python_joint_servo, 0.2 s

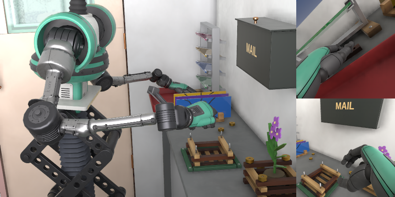R joints -5 52 14 101 117 -59 -34, 454 -297 212, 7 70 -71, 84 34 43, 32, tips 15 23 125, 24 71 126, 6 70 125, -10 40 66, -22 39 59. L joints -3 24 38 79 63 -44 -49, 427 574 -4, 30 3 -95, -95 -11 -30, 11, tips 68 -88 87, 30 -110 119, 6 -117 127, -18 -109 121, -41 -93 104. Torso joints 273. Base. Camera 402 -1432 641, -8 95 -29, 100 8 -4
right.servo_j([-0.091, 0.907, 0.241, 1.756, 2.049, -1.023, -0.585])
right.gripper.move(0.032)
right.move_thumb(0.015, 0.023, 0.125)
right.move_index(0.024, 0.071, 0.126)
right.move_middle(0.006, 0.070, 0.125)
right.move_ring(-0.010, 0.040, 0.066)
right.move_little(-0.022, 0.039, 0.059)
left.servo_j([-0.057, 0.420, 0.657, 1.379, 1.095, -0.769, -0.864])
left.gripper.move(0.011)
left.move_thumb(0.068, -0.088, 0.087)
left.move_index(0.030, -0.110, 0.119)
left.move_middle(0.006, -0.117, 0.127)
left.move_ring(-0.018, -0.109, 0.121)
left.move_little(-0.041, -0.093, 0.104)
torso.move(0.273)
base.move(0.000, 0.000, 0.000)

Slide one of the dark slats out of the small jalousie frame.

right.gripper.move(0.033)
right.move_ring(-0.010, 0.040, 0.065)
right.move_little(-0.021, 0.039, 0.059)
left.servo_j([-0.095, 0.408, 0.675, 1.412, 1.109, -0.776, -0.868])
left.move_ring(-0.018, -0.110, 0.121)
